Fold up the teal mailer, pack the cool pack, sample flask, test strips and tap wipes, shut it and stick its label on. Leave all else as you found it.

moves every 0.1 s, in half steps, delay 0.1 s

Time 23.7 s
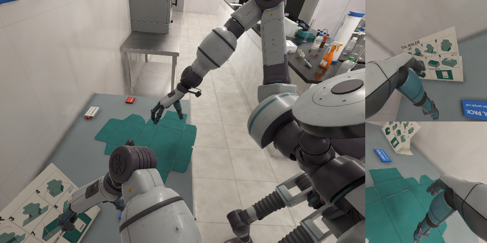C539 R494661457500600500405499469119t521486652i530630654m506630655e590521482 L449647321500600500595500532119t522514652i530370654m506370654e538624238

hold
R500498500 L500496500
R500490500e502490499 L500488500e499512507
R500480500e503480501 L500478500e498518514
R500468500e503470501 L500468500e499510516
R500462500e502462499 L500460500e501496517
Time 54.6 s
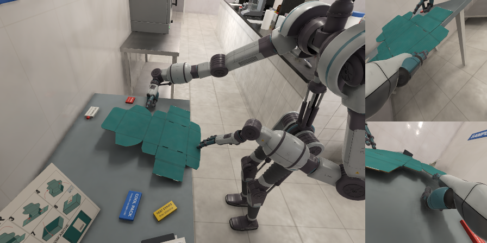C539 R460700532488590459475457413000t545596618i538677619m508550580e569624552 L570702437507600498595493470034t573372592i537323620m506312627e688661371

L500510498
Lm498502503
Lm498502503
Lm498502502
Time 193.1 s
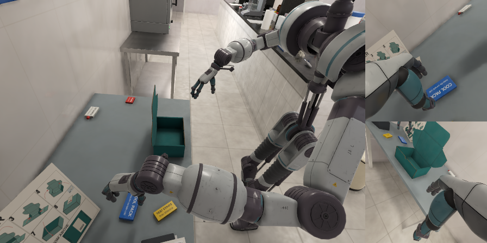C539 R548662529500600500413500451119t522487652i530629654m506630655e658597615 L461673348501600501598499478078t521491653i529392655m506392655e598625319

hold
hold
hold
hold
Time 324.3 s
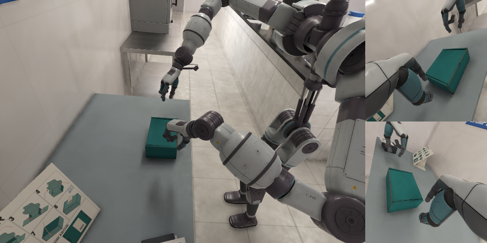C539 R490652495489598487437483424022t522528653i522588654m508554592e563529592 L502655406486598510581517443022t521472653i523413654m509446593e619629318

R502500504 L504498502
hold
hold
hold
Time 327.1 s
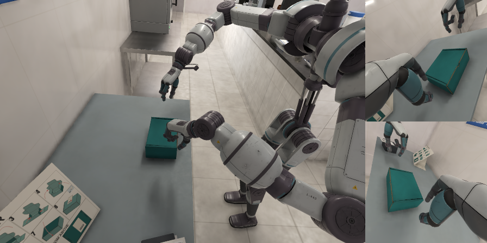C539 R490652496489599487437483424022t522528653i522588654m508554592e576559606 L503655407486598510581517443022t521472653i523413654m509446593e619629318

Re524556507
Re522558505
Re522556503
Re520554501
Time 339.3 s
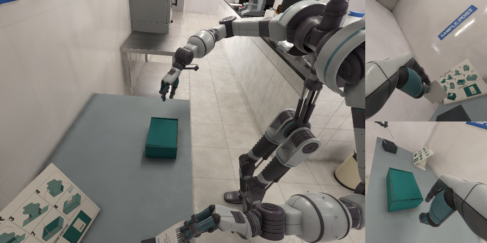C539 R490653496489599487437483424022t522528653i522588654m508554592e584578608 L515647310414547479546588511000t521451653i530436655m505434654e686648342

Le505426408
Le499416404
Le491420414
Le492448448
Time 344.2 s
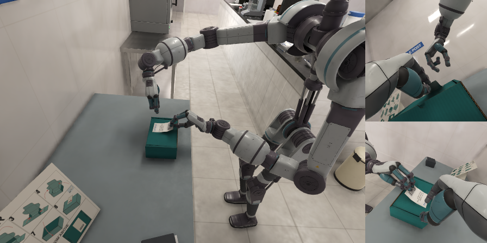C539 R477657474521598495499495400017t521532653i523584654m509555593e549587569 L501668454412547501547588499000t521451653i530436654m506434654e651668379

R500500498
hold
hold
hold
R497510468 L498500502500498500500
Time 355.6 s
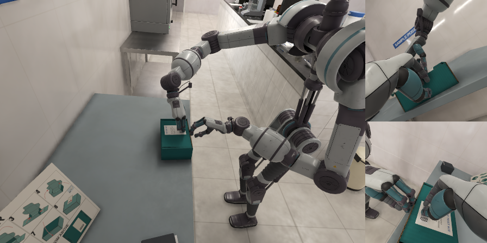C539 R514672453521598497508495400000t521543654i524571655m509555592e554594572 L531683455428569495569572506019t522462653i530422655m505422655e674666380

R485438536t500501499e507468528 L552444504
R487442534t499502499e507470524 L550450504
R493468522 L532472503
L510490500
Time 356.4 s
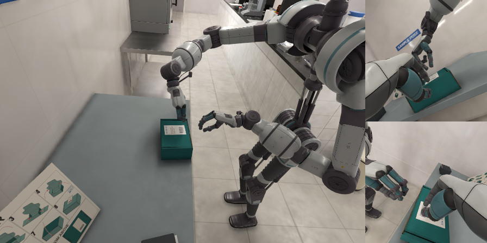C539 R512660460521598496508495400000t521545653i524571655m509555592e556588579 L542673456428569495569572506019t522462653i530422655m505422655e682664379

L504498500
R502500500 L504498502
hold
hold
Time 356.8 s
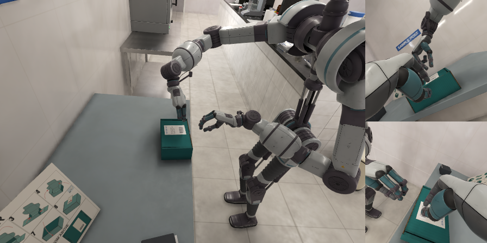C539 R513659460521598496508495400000t521545653i524571655m509555592e556588579 L543672456428569495569572506019t522462653i530422655m505422655e683664379

hold
R497476540t500497500i500504500 L497478460t500504501i500497500m500497500
R491450580500502500500t500493500i499507500 L495456420t500507501i500493500m500493500
R487440606498508504500t500490500i499510500e552458576 L493444398t500510500i500490500m500490500
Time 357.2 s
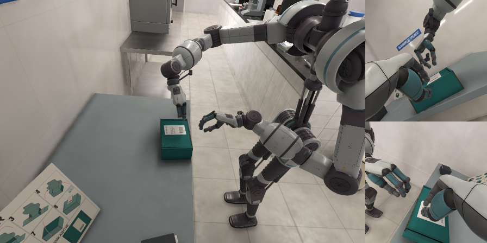C539 R512657465521598496508495400001t521543653i524573655m509555593e557587580 L542670451428569494569572506023t522464653i530420655m505420655e683663377

R489452604498512506500t500489500i498511500e560460578 L493450398t500511500i500490500m500489500
R483466597496522512500t500489500i499511500e570468578 L489456396t500511500i500490500m500489500
R481480587493530516500t500489500i499511500e580476577 L483464393t500511500i500489500m500489500
R481490583491536516500t500489500i499510500e584478571 L480470391t500511500i500489500m500490500
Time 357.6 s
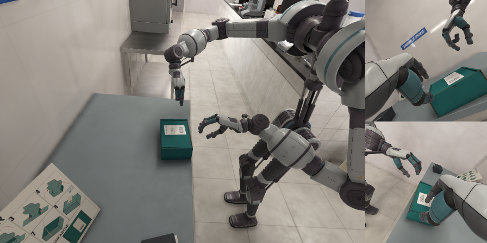C539 R509647485514599492496492400021t521530653i522587655m509555593e569580596 L540660430428569495569572506050t521477654i530407655m505406655e683657358

R481490581491536518500t500489500i499510500 L479472391t500511500i500489500m500490500e495450408
R481490579493536518500t500489500i499510500 L479474391t500511500i500489500m500490500e497444410
R486494574493532516500t500489500i499511500 L479478391t500510500i500491500m500490500e497440412
R490494548496520512500t500488500i500511500 L478476389498498500500e497434412
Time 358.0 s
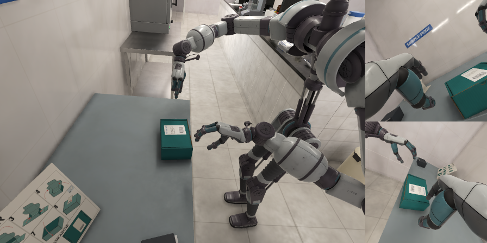C539 R505645501499599485472485405041t521516653i521600655m509555593e586575610 L536654407428569495569572506078t521491654i530392655m505393655e682646338

R497500518t500490500i500509500 L479478397e499434422
R498500500500502502500 L484484433e500456450
L493494474e500486486
hold
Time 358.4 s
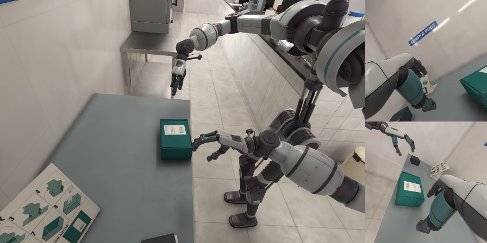C539 R503645505494598483467482407058t521505653i521611655m509555593e593573614 L533650390428570495569572506087t521496654i530389655m505388655e681633322

hold
hold
R500500498
hold
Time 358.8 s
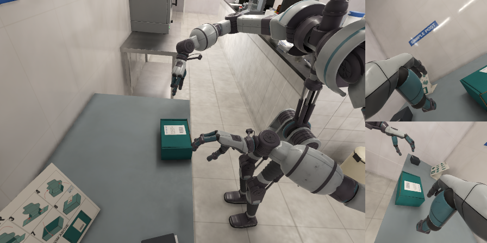C539 R504645506494598483467482407058t521505653i521611655m509555593e593573614 L533650390428569494569572506087t521496654i530389655m505388655e681634322

hold
hold
hold
hold
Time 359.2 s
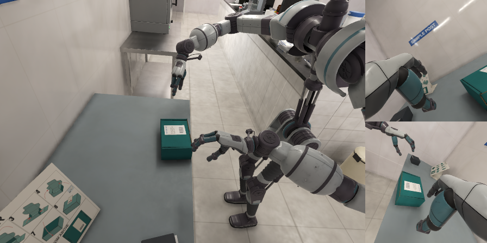C539 R503645505494598483467482407058t521505653i521611655m509555593e593573614 L533650390428569494569572506087t521496654i530389655m505388655e681634322

hold
R498502498
hold
R498502500
hold
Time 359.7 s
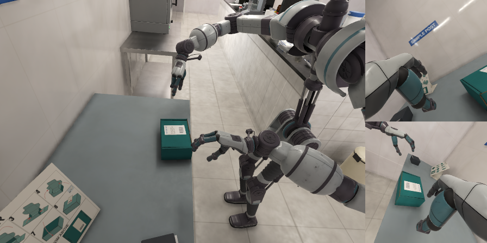C539 R503645505494598483467482407058t521505653i521611655m509555593e593573614 L533650390428569494569572506087t521496654i530389655m505388655e681634322

hold
hold
hold
hold
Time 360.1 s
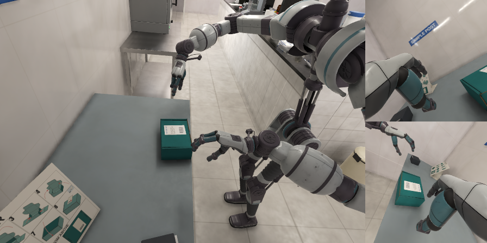C539 R503645505494598483467482407058t521505653i521611655m509555593e593573614 L533650390428569494569572506087t521496654i530389655m505388655e681634322

hold
hold
hold
hold
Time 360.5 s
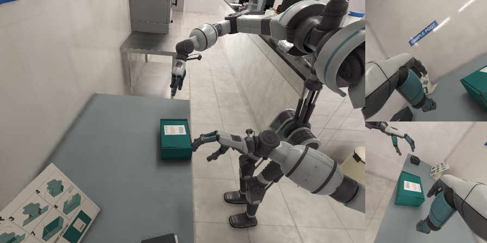C539 R503645505494598483467482407058t521505653i521611655m509555593e592573614 L533650390428569494569572506087t521496654i530389655m505388655e681634322

done
